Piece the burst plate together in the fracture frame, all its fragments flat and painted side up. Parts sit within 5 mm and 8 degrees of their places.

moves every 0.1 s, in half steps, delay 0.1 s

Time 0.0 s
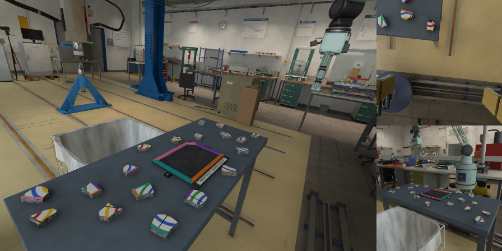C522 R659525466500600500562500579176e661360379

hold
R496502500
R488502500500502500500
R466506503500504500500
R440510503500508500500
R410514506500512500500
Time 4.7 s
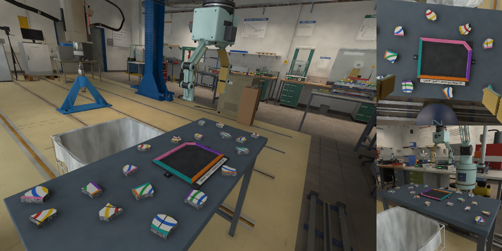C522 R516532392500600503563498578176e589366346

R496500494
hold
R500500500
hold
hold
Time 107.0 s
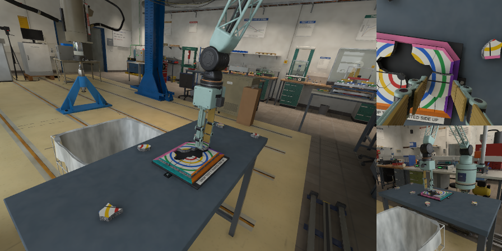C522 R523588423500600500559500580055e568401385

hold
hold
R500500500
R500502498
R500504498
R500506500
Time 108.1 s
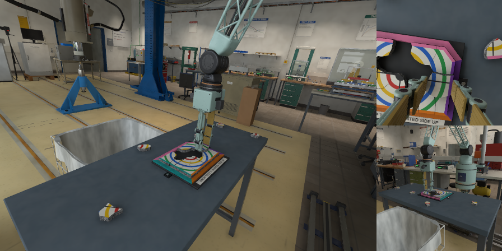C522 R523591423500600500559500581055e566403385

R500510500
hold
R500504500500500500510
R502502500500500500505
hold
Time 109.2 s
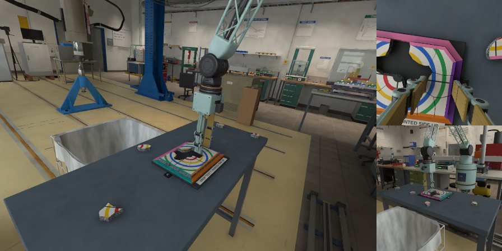C522 R524593423500600500559500581060e565405386

R500464504500506500500
R500460514500514500500
R497470536500534500500
R495486558498558500500
R494502576498576500500
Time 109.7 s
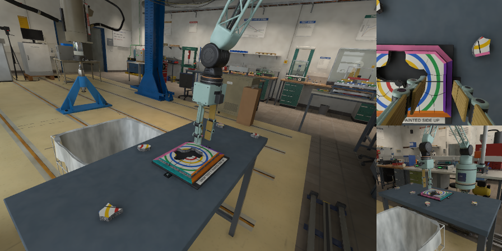C522 R523585428500600500573500568060e569400385

R494504586500586500500
R494504590502590500500
R494508590502590500500
R496512584502582500500
R496516574504572502500
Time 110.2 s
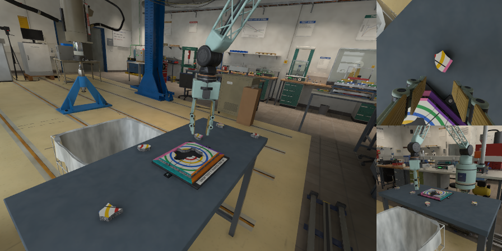C522 R521586451501600498600499494060e572408397

R495516556504556502500
R499510530504532500500
R500504514504514500500
hold
hold
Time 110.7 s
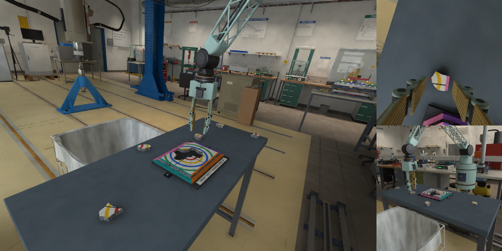C522 R521588462501600499591499459060e572415404

hold
R498506498
R500514498
R500522500
R500524500
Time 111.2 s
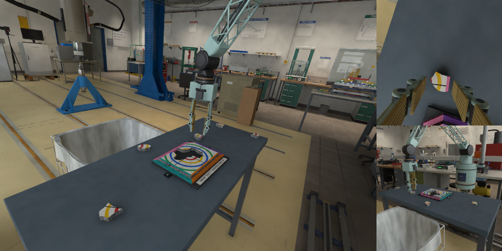C522 R521590462500600500591500459060e572416404

R500522500
R500516500
R500510500
R500506500500500502460
R500502500500500500460
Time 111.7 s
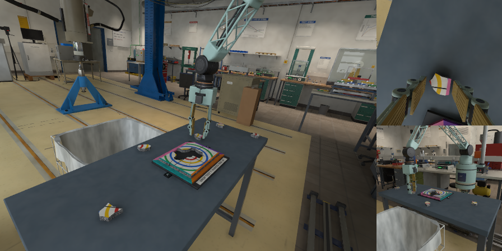C522 R521595462500600500591500459060e570419406

R502500500500500500460
R500502500500500500460
R500500500500500500460
R500500500500500500490
R500500500500500500490
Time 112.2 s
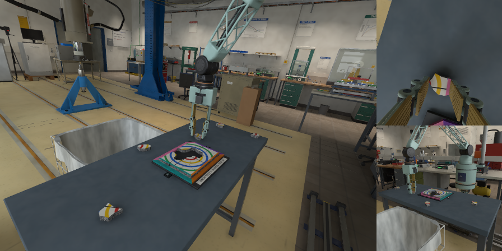C522 R521595462500600500591500459046e570419406

R500494500500500500490
R500482500
R500464498
R498452498500496500500
R496456492500484500500
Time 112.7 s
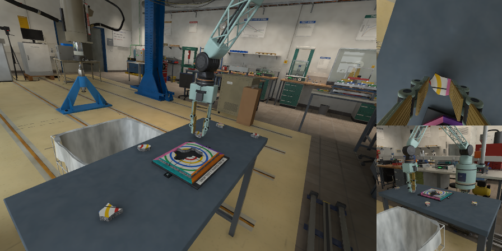C522 R521590461500600500592500460046e571417405

R492474482500468500500
R483488468500446500500
R477496457500426498500
R475498449500416498500
R475500449498414498500
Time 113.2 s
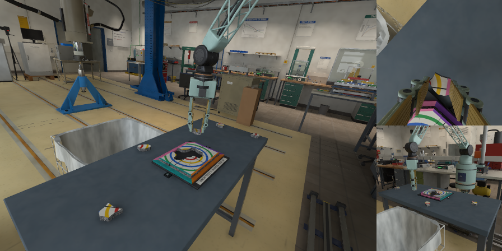C522 R517585454500600501600500506046e571411399

R475498449498412500500
R475500451498412500500
R475498449498414500500
R475498449498414500500
R475498451498412500500
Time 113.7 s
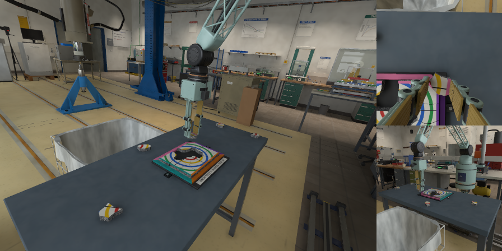C522 R510585440500600501563499578046e565409391

R475500451498412500500
R475500449498412500500
R475500449498412500500
R475498449498412500500
R475502449498412500500
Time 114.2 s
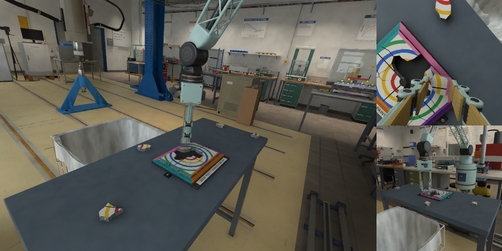C522 R503585426500600500485500599046e560407383

R475504449498412500500
R477508453498420500500
R481508462498434502500
R487506476498456502500
R494504488500478502500
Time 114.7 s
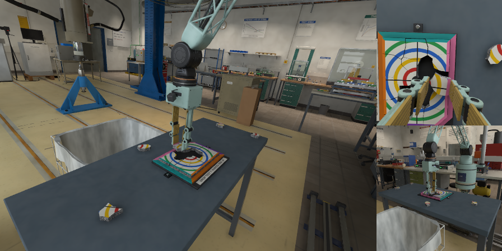C522 R497587414500600500423500564046e555407375

R498500496500492500500
hold
R500498500
hold
hold
R500502500
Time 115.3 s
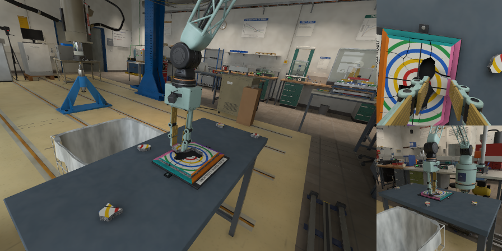C522 R497587413500600500420500559046e554407375

R502504500
R502506500
R500506500
R500508500
R500510500
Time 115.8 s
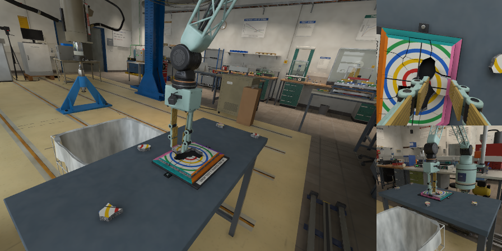C522 R497589413500600500420500560046e553408375

R500510500
R500512500
R500510500
R500510500500498502500
R500506500
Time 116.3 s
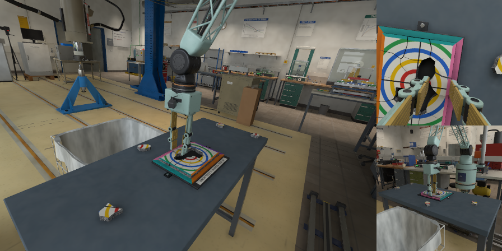C522 R497592413500600500420500559046e552410376

R500506500500500500510
R500502500500500500505
R500502500500500500500
hold
hold
hold
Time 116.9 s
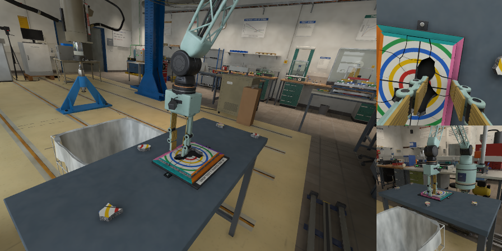C522 R497593413500600500419500559051e552411376

R500490500
R500478500
R496462500500504500500
R486458502500510500500
R464470507500522500500
R440488511498536498500
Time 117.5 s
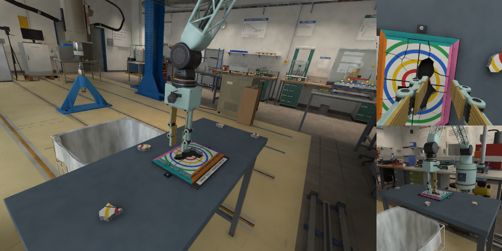C522 R496586413499600500421499562051e554407374

R418502516498550498500
R402504520500558500500
R396506520502562502500
R398512520502560502500
R410516518502554502500
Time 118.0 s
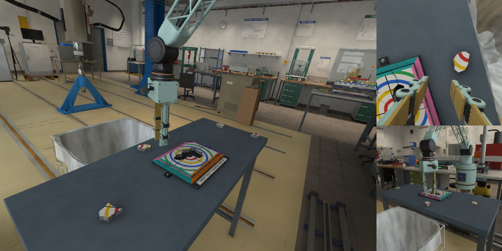C522 R474585418501600499457501590051e545418374

R428518514502544504500
R454514509502528506500
R478508505502514506500
R492502502
hold
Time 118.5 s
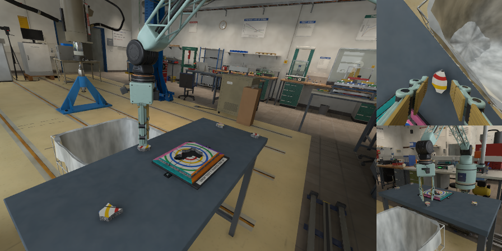C522 R458589421501600499491501600051e537431375

hold
hold
R502508500500496500500
R502514500500494500500
R502522500500494500500
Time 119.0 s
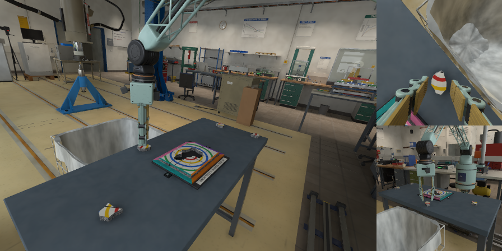C522 R458589421500600500490500599051e537430375

R502522500
R500520500500498500500
R500516500
R500510500
R500506500500500500460
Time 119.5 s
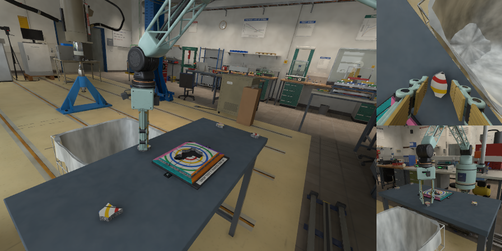C522 R458594421500600500487500599051e536433376

R500502500500500500460
R500502500500500500460
R500500500500500500462
hold
hold
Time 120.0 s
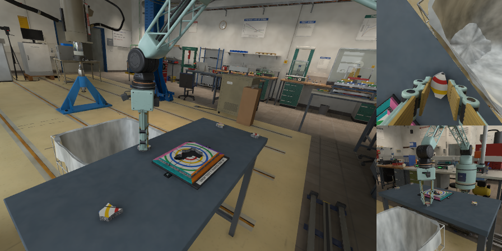C522 R458595421500600500487500599037e536434376

hold
R500492500
R500482500
R500464500
R502452498500504500500
R508456496500516500500
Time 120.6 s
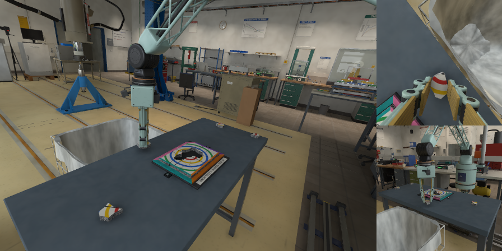C522 R458590421500600500487500599037e537431375

R516472494500530500500
R528490489500550500500
R538494483500570498500
R542496481500578498500
R542500481498580498500
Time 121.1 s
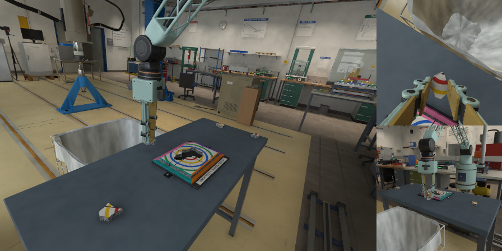C522 R465585418499600501531500595037e541422373

R544500481498582498500
R544500481498582498500
R544498481498582498500
R544496481498582498500
R544498481498582498500
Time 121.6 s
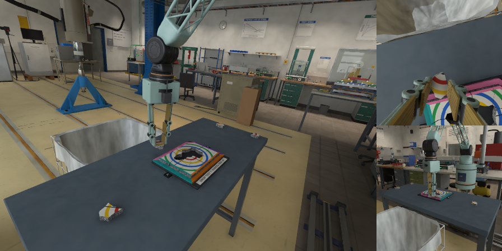C522 R477585413499600500589501546037e546414371

R542498481500582498500
R544498479500582498500
R544500479498582498500
R544500481498582498500
R544502481498582498500
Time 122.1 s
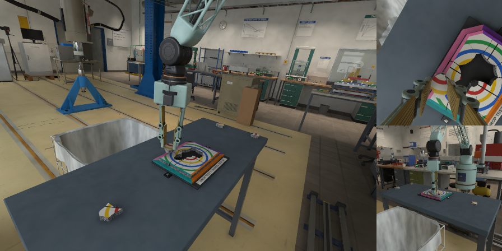C522 R488585407499600501595501470037e550407370

R542504481498580498500
R538504483498572498500
R532506485498564498500
R524508489500544498500
R512504496500522498500
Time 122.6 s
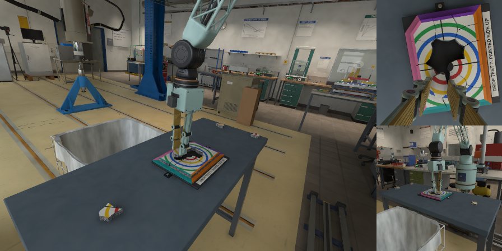C522 R498587403499600500556500417037e554403369

R504502498500508498500
hold
hold
hold
R502500500500498500500
R502502500
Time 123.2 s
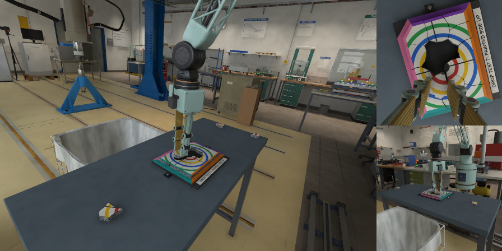C522 R499587403500600500551500414037e554403369

R500506500500498500500
R500508500
R500508500
R500508500
R500510500
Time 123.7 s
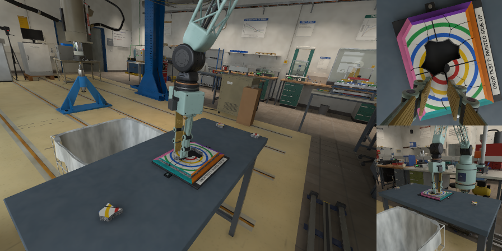C522 R499589403500600500552500415037e553405369

R500512498
R500508498
R500506500500500500510
R500502500500500500505
hold
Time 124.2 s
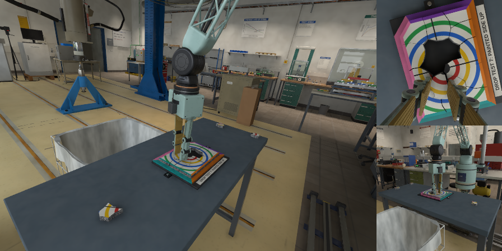C522 R499592402500600500552500415037e552406370

hold
hold
hold
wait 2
R500494500
R500484500
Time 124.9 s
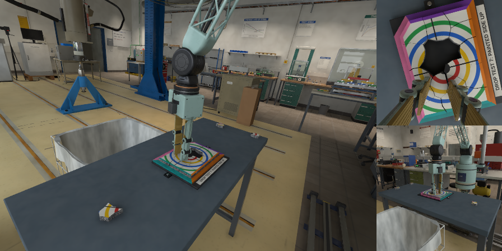C522 R499592402500600500552500415042e552406370

R498470496500496500500
R492464488500488500512
R479474466500468500500
R465490445498448500500
R450500423500430498500
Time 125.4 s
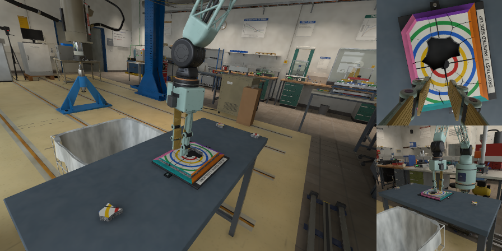C522 R497585399500600500562501421046e553402366

R442500411500416500500
R438500403500410500500
R438500403498410500500
R436500401498410500500
R436502401498408502500
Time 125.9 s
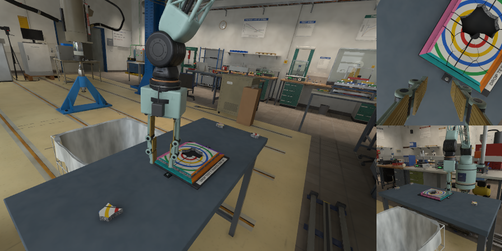C522 R482585376501600501599499486054e544403350

R438502403498410502500
R438500403496410502500
R436504403496410500500
R438510407498412502500
R446516419498424502500
